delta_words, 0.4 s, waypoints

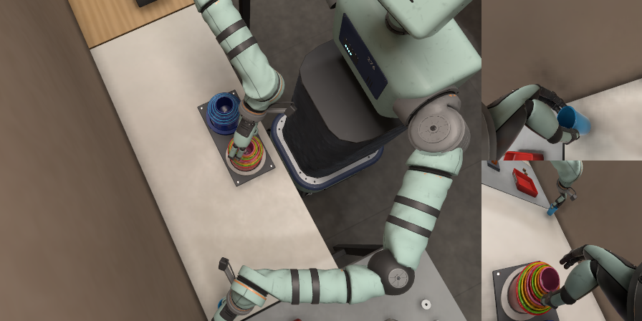R 0 916 247, 0 100 0, -54 0 -84, 62, tips 13 2 105, 17 77 105, 3 77 105. L -52 985 -161, 0 100 0, 56 0 83, 37, tips 13 -10 104, 18 -59 106, 4 -60 105. Base. Camera 1050, -1 98 22, 100 1 0

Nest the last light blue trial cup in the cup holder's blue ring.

R left 39 up 15 away 64 cw 5 open 3t500498500i501501500m500501500 L left 2 up 36 away 68 cw 8 close 16t501487499i499508499m500504499 B500500500
